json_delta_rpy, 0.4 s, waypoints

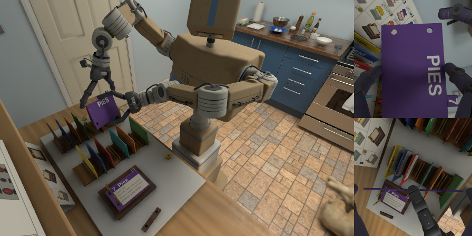R 507 -167 323, 27 -4 -96, -89 -39 -23, 126, tips 0 -91 135, 0 90 136. L 503 -140 280, 81 -54 -22, -4 -43 90, 98, tips 0 58 146, 0 -57 147. Base. Camera 743 479 786, -55 -50 -67, -70 72 4

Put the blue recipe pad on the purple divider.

{"right": {"position": {"x": -3.6, "y": -14.6, "z": 10.0}, "rotation": {"roll": -2.0, "pitch": -1.0, "yaw": 4.3}, "thumb": {"thumb_x": 0.0, "thumb_y": -1.0, "thumb_z": -0.9}, "index": {"index_x": 0.0, "index_y": 1.6, "index_z": -1.3}}, "left": {"position": {"x": 15.7, "y": 40.0, "z": -17.9}, "rotation": {"roll": 7.6, "pitch": 2.7, "yaw": -1.5}, "grip": 0.66, "thumb": {"thumb_x": 0.0, "thumb_y": -5.3, "thumb_z": 0.6}, "index": {"index_x": 0.0, "index_y": 8.9, "index_z": 0.9}}, "base": {"forward": 0.0, "left": 0.1, "turn_left": 0.0}}
